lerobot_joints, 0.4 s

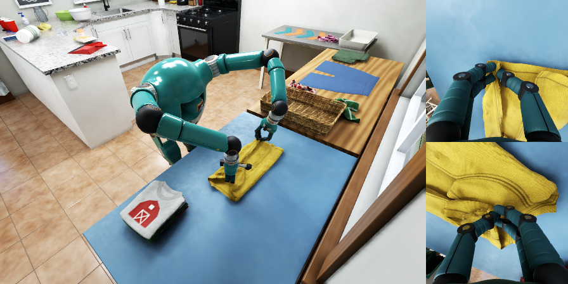R joints 127 58 -113 88 120 -61 102, 549 -159 818, -8 12 -99, 52 -84 -14, 0, tips 0 -2 145, 12 3 147, -12 -2 145. L joints 126 56 -113 89 -57 74 45, 494 173 810, -30 1 -95, 95 0 -30, 0, tips 0 7 147, 12 -9 148, -12 -9 147. Torso joints 385. Base. Camera 913 -640 1574, -52 54 -66, 73 68 -3
{"right_j1.pos": 127.3, "right_j2.pos": 57.9, "right_j3.pos": -113.3, "right_j4.pos": 88.5, "right_j5.pos": 119.7, "right_j6.pos": -61.5, "right_j7.pos": 102.1, "right_grip.pos": 0, "right_thumb_x.pos": 0.0, "right_thumb_y.pos": -2.4, "right_thumb_z.pos": 145.4, "right_index_x.pos": 11.5, "right_index_y.pos": 2.6, "right_index_z.pos": 146.7, "right_middle_x.pos": -11.5, "right_middle_y.pos": -1.6, "right_middle_z.pos": 145.0, "left_j1.pos": 126.0, "left_j2.pos": 55.6, "left_j3.pos": -113.2, "left_j4.pos": 88.6, "left_j5.pos": -56.8, "left_j6.pos": 73.6, "left_j7.pos": 45.4, "left_grip.pos": 0, "left_thumb_x.pos": 0.0, "left_thumb_y.pos": 6.6, "left_thumb_z.pos": 146.6, "left_index_x.pos": 11.5, "left_index_y.pos": -9.2, "left_index_z.pos": 147.7, "left_middle_x.pos": -11.5, "left_middle_y.pos": -9.3, "left_middle_z.pos": 147.5, "t1.pos": 384.9, "forward.pos": 0.0, "left.pos": 0.0, "turn_left.pos": 0.0}

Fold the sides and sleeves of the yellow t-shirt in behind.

{"right_j1.pos": 127.4, "right_j2.pos": 57.4, "right_j3.pos": -113.5, "right_j4.pos": 88.0, "right_j5.pos": 119.1, "right_j6.pos": -61.5, "right_j7.pos": 102.3, "right_grip.pos": 0, "right_thumb_x.pos": 0.0, "right_thumb_y.pos": 22.0, "right_thumb_z.pos": 129.7, "right_index_x.pos": 11.5, "right_index_y.pos": -17.1, "right_index_z.pos": 135.6, "right_middle_x.pos": -11.5, "right_middle_y.pos": -16.7, "right_middle_z.pos": 136.3, "left_j1.pos": 125.7, "left_j2.pos": 55.4, "left_j3.pos": -113.1, "left_j4.pos": 88.0, "left_j5.pos": -56.8, "left_j6.pos": 73.8, "left_j7.pos": 45.0, "left_grip.pos": 0, "left_thumb_x.pos": 0.0, "left_thumb_y.pos": -22.2, "left_thumb_z.pos": 129.1, "left_index_x.pos": 11.5, "left_index_y.pos": 13.7, "left_index_z.pos": 135.9, "left_middle_x.pos": -11.5, "left_middle_y.pos": 13.0, "left_middle_z.pos": 135.6, "t1.pos": 384.9, "forward.pos": 0.0, "left.pos": 0.0, "turn_left.pos": 0.0}
